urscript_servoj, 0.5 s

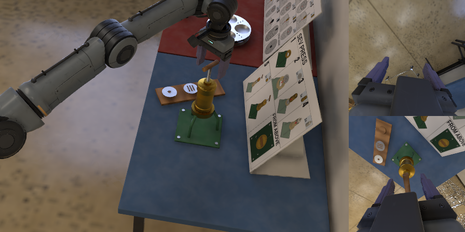R joints -18 113 -67 24 -69 85 107, 58 -888 275, 0 1 -100, -98 -22 0, 71. L joints 146 8 -113 104 -61 50 -172, 392 -7 325, 0 0 -100, 0 -100 0, 94. Torso joints 380. Base. Camera -777 -73 1277, 53 -44 -73, -57 -82 9
servoj([-0.3056, 1.9677, -1.1618, 0.4133, -1.2042, 1.4910, 1.8711]) # right
rq_move(62) # right
servoj([2.5435, 0.1328, -1.9750, 1.8067, -1.0679, 0.8760, -3.0095]) # left
rq_move(0) # left
set_torso([0.380])
set_base([0.000, 0.000, 0.0000])

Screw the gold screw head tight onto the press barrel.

servoj([-0.1123, 2.0734, -1.2202, 0.6389, -1.0170, 1.3352, 1.0887]) # right
set_base([0.000, 0.000, 0.0001])
